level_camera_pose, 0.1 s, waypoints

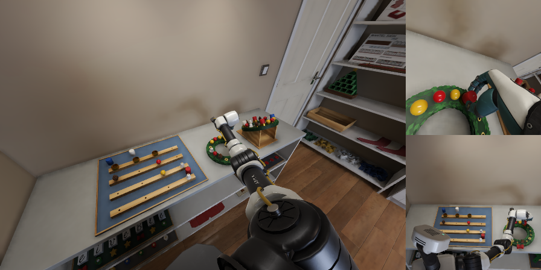R 166 584 743, 3 100 2, 12 -2 99, 22, tips 15 27 124, 24 64 125, 6 64 125, -10 43 56, -22 42 51. Base. Camera 1473, 1 63 78, 100 -2 0
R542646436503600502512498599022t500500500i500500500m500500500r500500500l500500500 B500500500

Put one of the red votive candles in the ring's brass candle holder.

R542647436503600502512498599008t501516496i499492498m500493497r500499500
